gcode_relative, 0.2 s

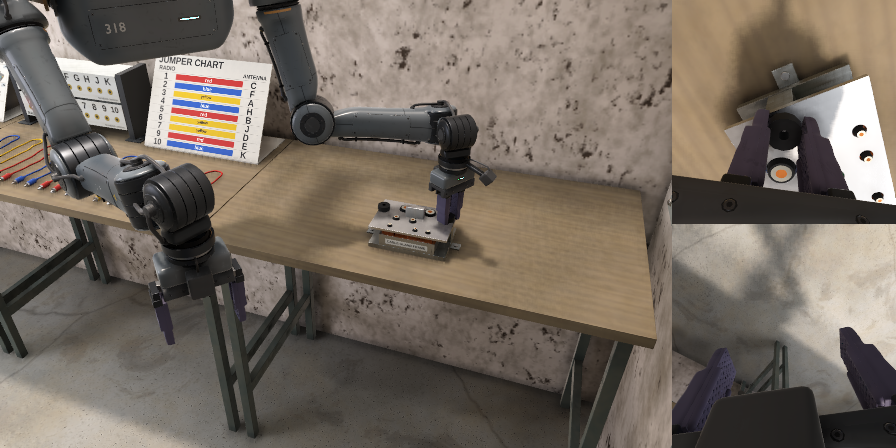R 564 -81 219, 0 0 -100, 0 -100 0, 94. L 312 537 77, 0 0 -100, 16 -99 0, 27. Base. Camera 1197 -158 775, -76 35 -55, 43 90 -3

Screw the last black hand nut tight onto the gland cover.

T2 G91 G1 X0.0 Y0.0 Z0.0 A0.0 B0.0 C0.0 S38.8
